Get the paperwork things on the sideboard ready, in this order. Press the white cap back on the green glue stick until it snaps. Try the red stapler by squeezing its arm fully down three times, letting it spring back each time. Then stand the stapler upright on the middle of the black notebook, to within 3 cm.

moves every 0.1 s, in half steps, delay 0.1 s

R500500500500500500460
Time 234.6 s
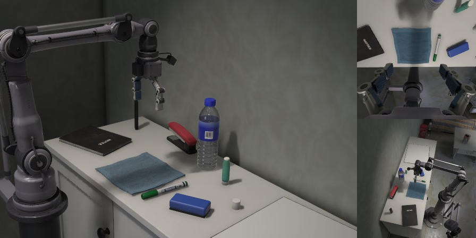C521 R485633610500600501560500420106

R510506492500502500460
R528514480500504500460
R550524466500506500500
R568532452500510500500
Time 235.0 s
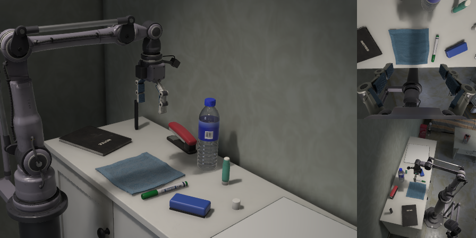C521 R489635607500600501558500419106

R580536444500512500460
R582538442500512500460
R584540440498512500481
R584540440498514500500
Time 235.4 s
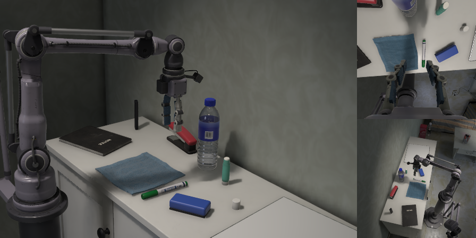C521 R505643595500600501551501414048

R584538440498514498500
R584538442500512498500
R586540442500512498500
R584540442500512500500
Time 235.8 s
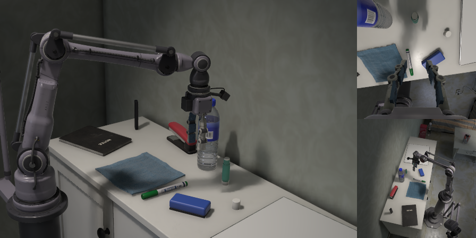C521 R521650583500600501543501410048

R584540440498512500500
R584540440498512500500
R576546448500512498500
R564558456500510498500
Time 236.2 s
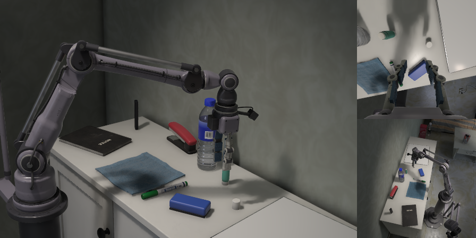C521 R541660568499600500534501406048

R542560472
R518556486498502500500
R504538498
hold
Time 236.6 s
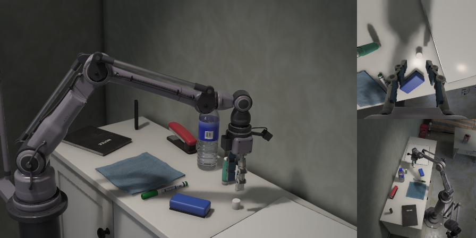C521 R549671563500600500531500405048

R500502502
hold
hold
R500502500500500500492
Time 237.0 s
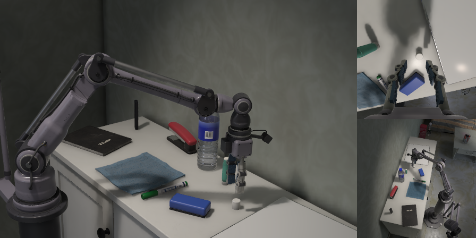C521 R549674563500600500530500405048

R502520496
R506538494
R508548492
R508548494
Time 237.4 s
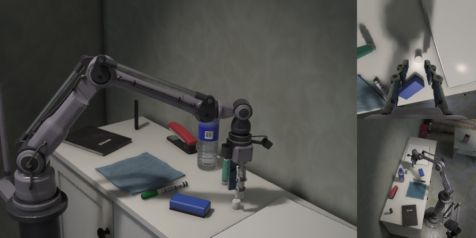C521 R549679563500600500531500405040

R504542496
R502534498
R500520500
R500506500
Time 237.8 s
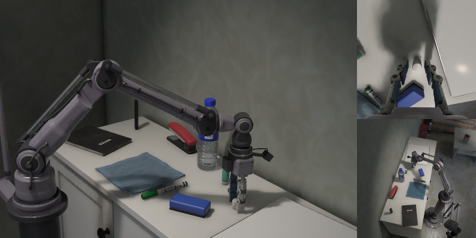C521 R550687562500600500531500405040

hold
R500500500500500500460
R500500500
hold
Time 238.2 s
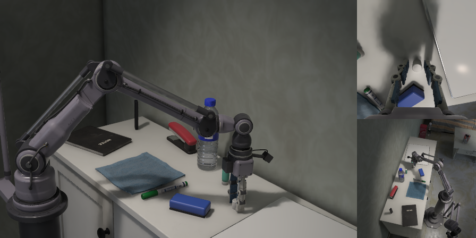C521 R550688562500600500531500405031

hold
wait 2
R500478502
R500454504
R496432518
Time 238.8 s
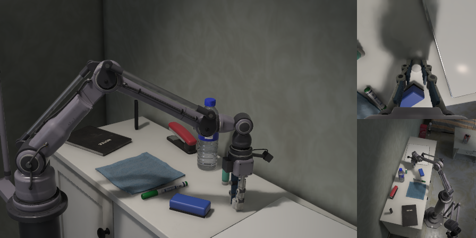C521 R550686562500600500530500405023

R494418534
R492410548500500498500
R490414556502500496500
R486430570504500490500
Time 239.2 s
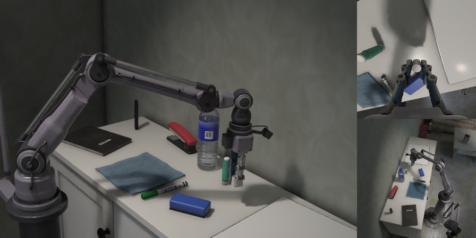C521 R549669568500600500530500405023

R484450586506500484500
R484476594508500478500
R486494592508500476500
R488506572508500480500
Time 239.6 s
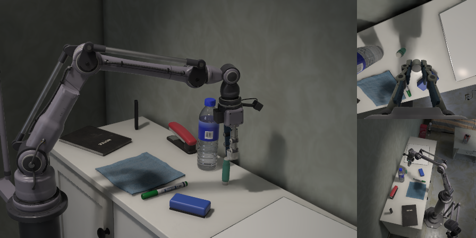C521 R546658586511599503530500405023

R492514548506500486500
R496522524504500492500
R498524510
R498516500
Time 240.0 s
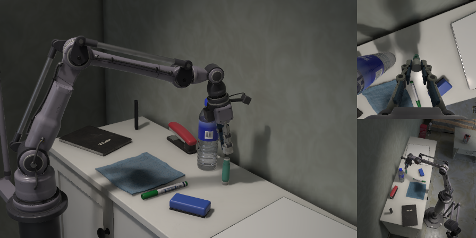C521 R545661597522597507530500405023

hold
hold
hold
hold
hold
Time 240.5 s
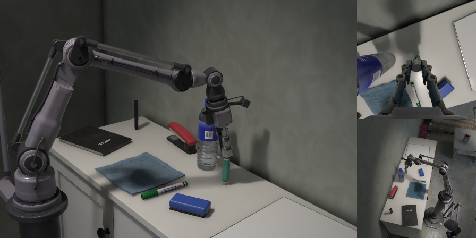C521 R544663597522597508530500405023

hold
R502506498
R502512498
R502510498
R500506500
R500508500
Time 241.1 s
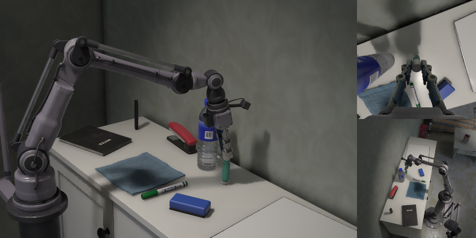C521 R545664597522597508530500405023

R500510500
R500508500
hold
R502500500
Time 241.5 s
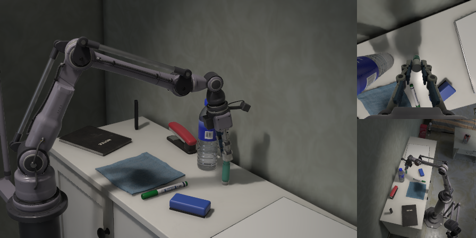C521 R545666597522597507530500405023

R504500500
R504502502498500502500
R502502502498500504500
R502502502498500510500
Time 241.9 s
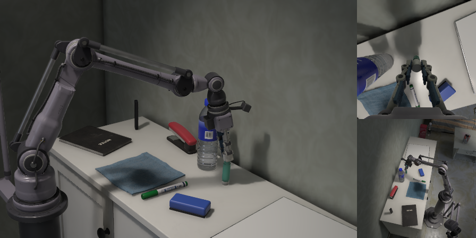C521 R545666597522597507530500405023

R502502500496500514500
R504502500494500518500
R502504500494500518500
hold
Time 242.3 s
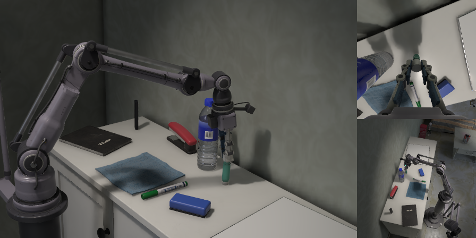C521 R546667597512599504530500405023

R500500500
hold
hold
R502508502496500508500
R504514502494500514500
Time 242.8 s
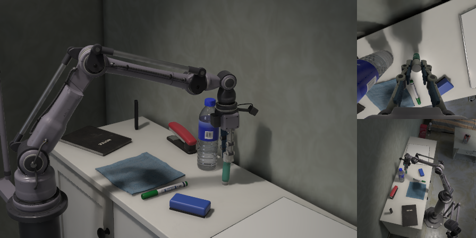C521 R546667597508600503530500405023

R504516502496500512500
R502516500
R500516500500500502500
R500520500
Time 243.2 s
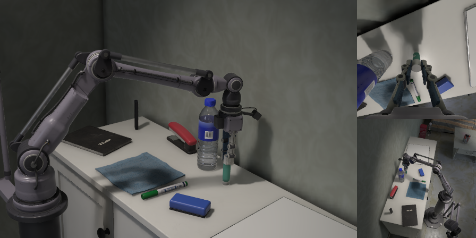C521 R547670597500600500530500405023

R500526500
R500530500
hold
hold
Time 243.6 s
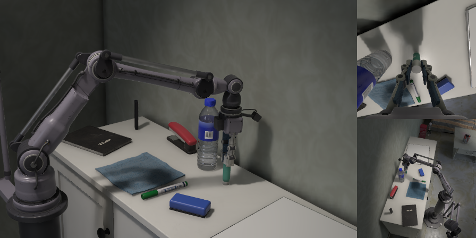C521 R547671597500600500530500405023

R500504500
R500490500
R500476500
R500470500
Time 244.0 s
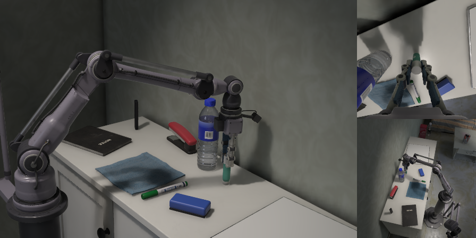C521 R546671597500600500530500405022

R500482500
hold
hold
R500506500
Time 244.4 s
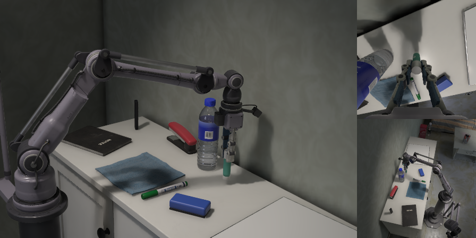C521 R546667597500600500530500405022

R500512500
R500516500
R500516500
R500516500
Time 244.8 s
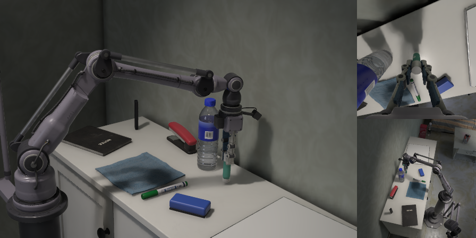C521 R546670597500600500530500405022

R500514500500500500528
R500508500
hold
hold
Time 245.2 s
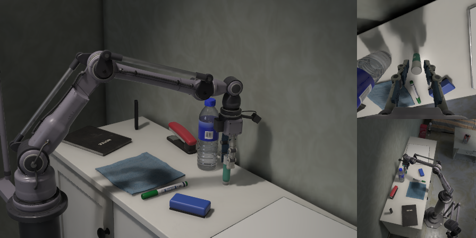C521 R546672597500600500530500405048

hold
hold
R488484494
R470464490500502500500
R446450488500510500500
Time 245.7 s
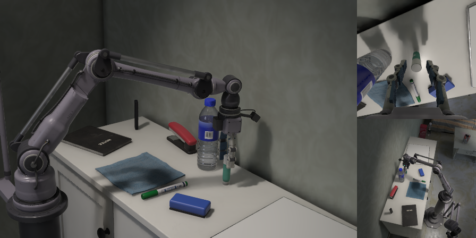C521 R545670597500600500530500405050

R422446490500520500500
R400458500500534500500
R390472514502548500480
R394482542502556500500
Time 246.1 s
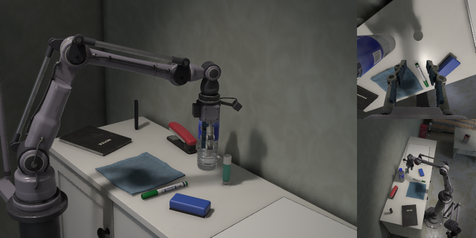C521 R527660596501600500511500401050

R406488570502558500500
R424492592500554502500
R438496604502552502500
R452500614502550500500
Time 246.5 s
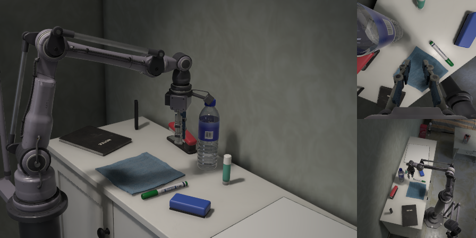C521 R508657612501600501471501404030

R464502616502546500500
R478506616502542502500
R488510616502538502500
R498512614502534500500
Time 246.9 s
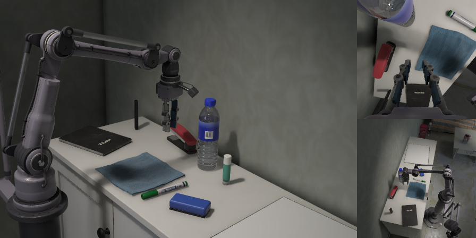C521 R501658637501600502441502419030

R504512614502530500500
R508514614502530500500
R510516612502530500500
R512516608502528498500
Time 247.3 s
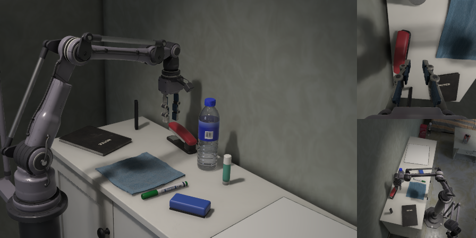C521 R502661661501600502424502435030

R510514602502524498500
R508510582502520500500
R506508556502514500500
R504504530502508500500
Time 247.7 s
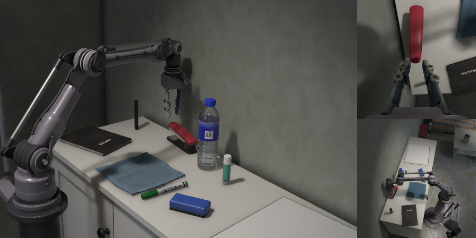C521 R504664681502600502415503448030

hold
hold
hold
hold
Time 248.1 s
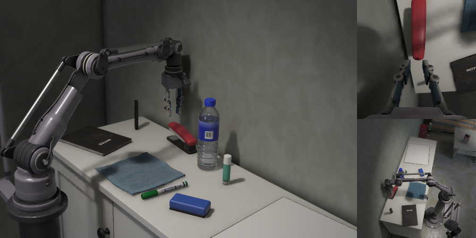C521 R505664683502600503413503450030

R500508498500498500478
R502516496498498500500
R502520494498498502500
R502520494498498502500
R500520496498498502500
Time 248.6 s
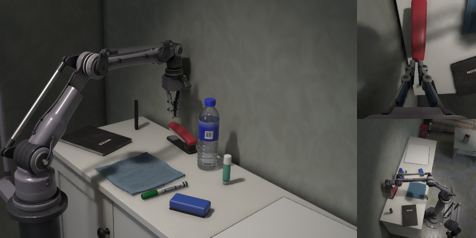C521 R505666682502600502414503449007

R500520496496498502500
R500524498
R500528500
R498532502
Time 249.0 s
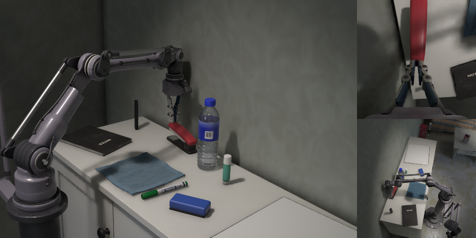C521 R505671682500600500415500448006

R500540502
R500544502
R502546500
R502540498
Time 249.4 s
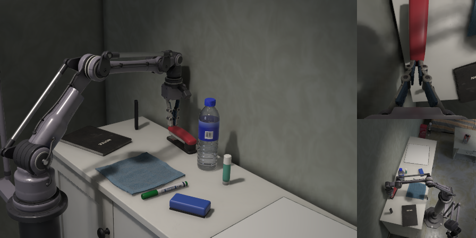C521 R504675682500600500415500448007

hold
hold
R504512496
R504490494
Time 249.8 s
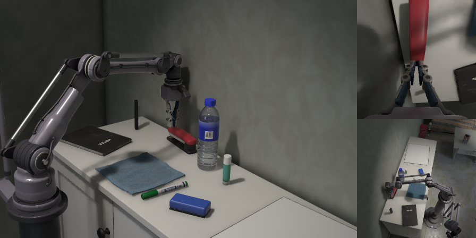C521 R504676683501600500415501448007

R506476494
R504474496
R502482498
hold
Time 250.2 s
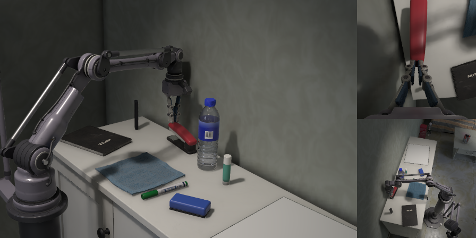C521 R505671682500600500415500448006

hold
hold
R500512502
R498526504
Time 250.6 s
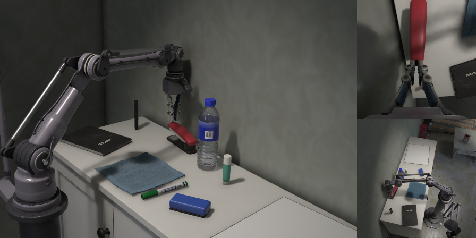C521 R505670681500600500415500448006

R498534504
R498540504
R498546502
R500544500
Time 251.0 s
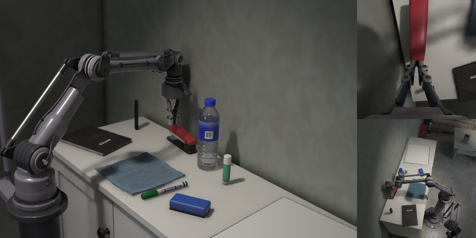C521 R504675682500600500415500448007

R502538500
R502532498
hold
hold
R504510496
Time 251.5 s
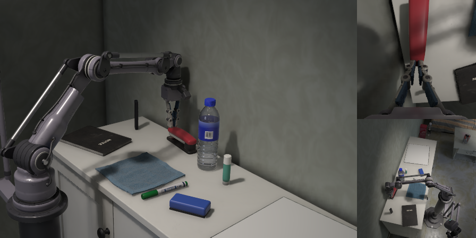C521 R504676682501600500415501448007

R504488496
R504476494
R504474496
R502484500
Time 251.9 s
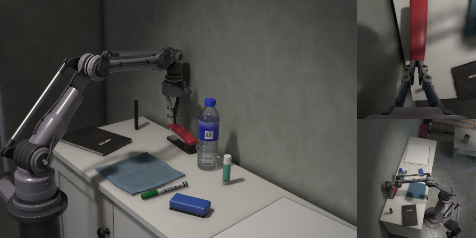C521 R505671681501600499415500448007

hold
R500498500
hold
R500500500
R498512500
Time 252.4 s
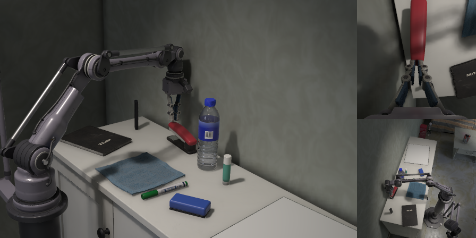C521 R505669681500600500415500448006

R498526502
R498534504
R498540504
R500544502
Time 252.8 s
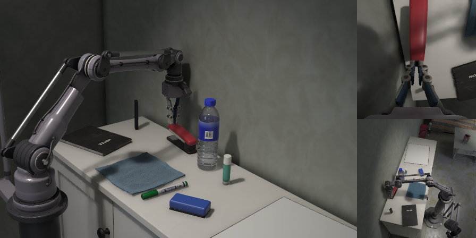C521 R504673682500600500415500448007

R500544500
R502538500
hold
hold
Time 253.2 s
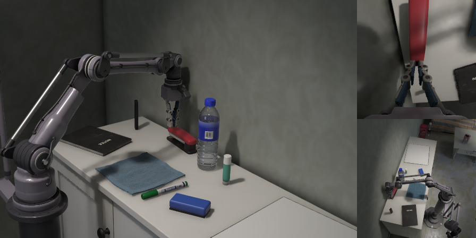C521 R504676682501600500415501448007

R504510496
R506490494
R510474490
R512466482502500500518
R520474468504500498500
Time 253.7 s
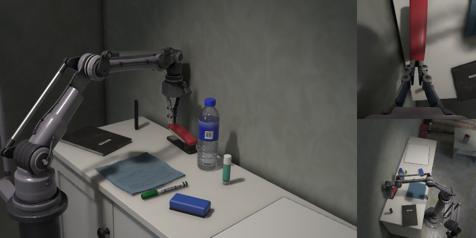C521 R505671681500600500415500448007

R524484456506500496540
R524494456506500494540
R520498462506500494527
R514500472
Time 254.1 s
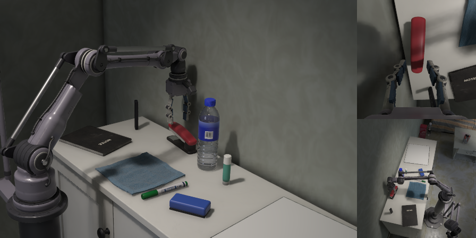C521 R510668673503600503415505448059

R512502480
R508504486
R506508486
R506518490
